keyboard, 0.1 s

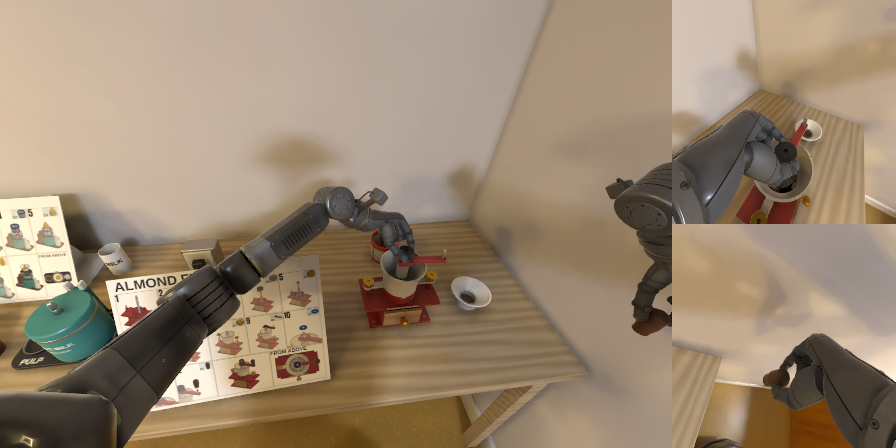R 505 389 247, -4 99 -15, 97 0 -24, 13, tips 15 27 124, 15 65 125, 6 45 63, -10 43 56, -22 41 51. L 165 468 471, 50 77 -40, -63 0 -78, 15, tips 19 -26 124, 15 -69 125, 6 -45 63, -10 -42 56, -22 -42 51. Base. Camera 692, 0 63 78, 100 0 0

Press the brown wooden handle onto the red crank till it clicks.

R> x13 L> x14 thumb 2 9 3 index -2 -10 4 ring 1 0 0
